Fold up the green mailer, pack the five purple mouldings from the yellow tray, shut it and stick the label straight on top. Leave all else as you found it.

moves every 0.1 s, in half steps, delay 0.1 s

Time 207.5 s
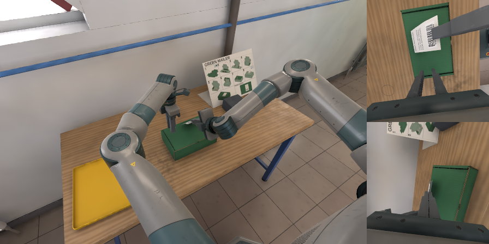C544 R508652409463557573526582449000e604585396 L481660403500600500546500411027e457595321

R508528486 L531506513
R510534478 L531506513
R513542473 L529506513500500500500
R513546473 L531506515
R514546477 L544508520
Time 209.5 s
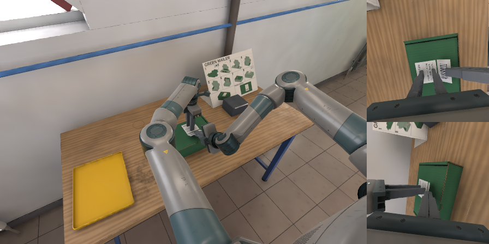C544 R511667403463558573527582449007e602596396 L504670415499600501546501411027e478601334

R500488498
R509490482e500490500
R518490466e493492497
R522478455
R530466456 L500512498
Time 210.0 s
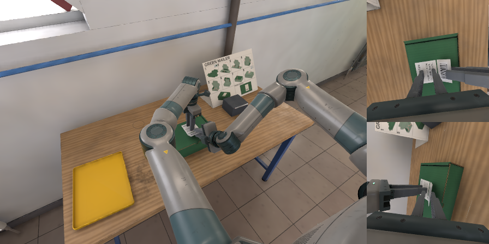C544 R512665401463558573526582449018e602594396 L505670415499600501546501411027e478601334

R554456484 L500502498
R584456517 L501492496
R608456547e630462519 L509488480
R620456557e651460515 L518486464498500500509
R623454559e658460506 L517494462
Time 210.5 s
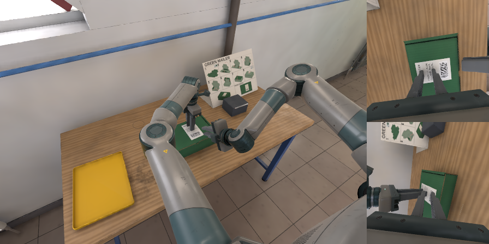C544 R524658400463558573526582449018e612589398 L505670415500600500546500411027e478600334

R616454554500500500540e654466496 L511504473
R585468539500500500540 L504516487
R549484522500500500540 L501520496
R518494507500500500510
hold
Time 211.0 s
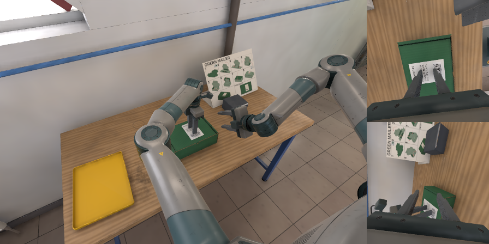C544 R544651410462557573526582449059e639583398 L507670411499600500546501411035e474601332

L497502496
L497492496
L498486498
L498484500500500500540
L498486498500500500540
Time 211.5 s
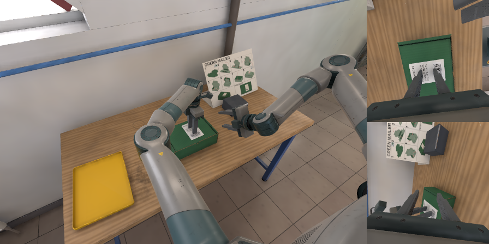C544 R544651410462558573526582449060e640583398 L507670411500600500546500411036e474601332

L500494498500500500540
L499504496500500500517
L500514498
L500518498
L500518498
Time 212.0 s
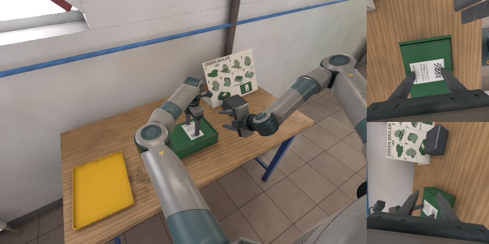C544 R544651410462558573526582449060e640582398 L507670411500600500546500411084e475601332

L499514496
L499512496
L499500496
L499488496
L499486496
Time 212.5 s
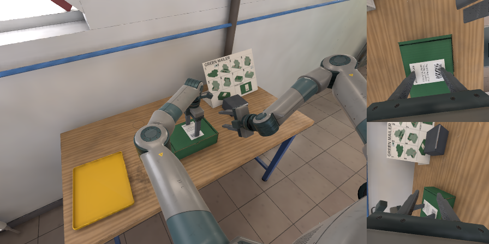C544 R544650410462557573526582449060e640583398 L507670411499600502546502411084e474601332

hold
L499490496
hold
hold
R500498498
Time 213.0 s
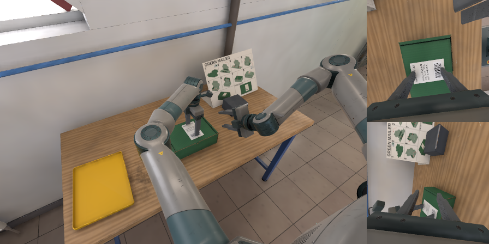C544 R544650410462558573526582449060e640583398 L507669411499600500546500411084e474600332

hold
hold
hold
R497498496
hold
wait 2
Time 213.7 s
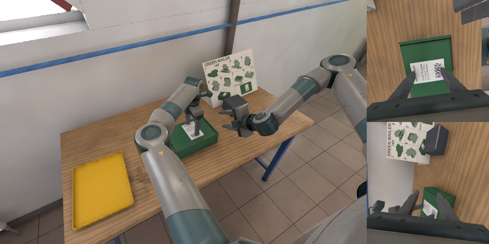C544 R544651410462558573526582449060e640583398 L507669411499600500546500411084e475600332

hold
L495456493e500474500
L487420486e491452494
L460406469
L433422445
L410446429
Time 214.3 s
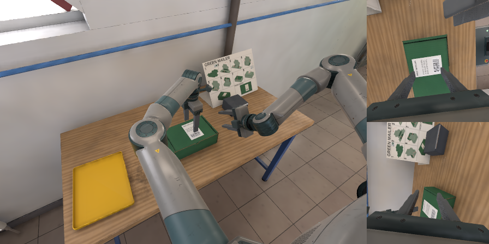C544 R544651410462558573526582449060e639583398 L504659409499600500546501411084e472595331

L398460421
L393468418e405490428
L393470416e408486421
L393470416e414486418
L398472419e422490419
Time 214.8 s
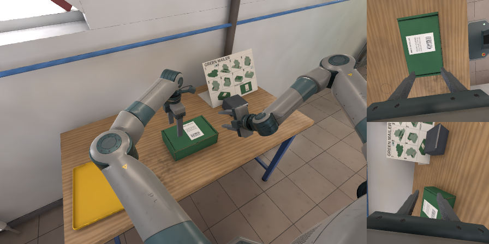C544 R544650410462558573526582449060e639582398 L484651394499600501546501411084e453591317

L426480440e449494446
L457488465
hold
hold
hold
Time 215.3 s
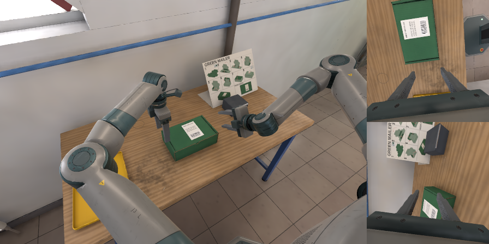C544 R544651410462558573526582449060e639583398 L472648385500600500546500411084e442589306

hold
L501498496
hold
hold
hold
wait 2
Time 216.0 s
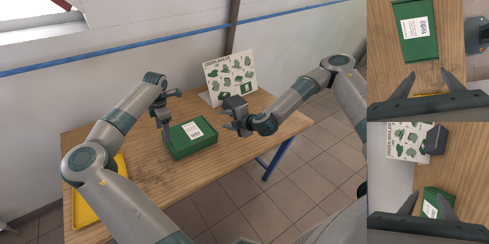C544 R544651410462558573526582449060e639583398 L472648385500600500546500411084e442589305

hold
hold
hold
hold
hold
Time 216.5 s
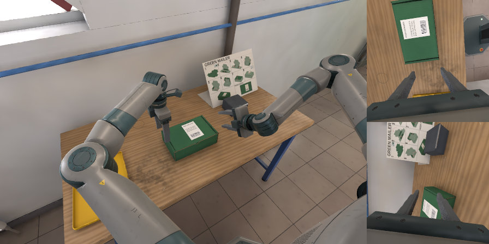C544 R544651410462558573526582449060e639583398 L472648385500600500546500411084e442589305

done
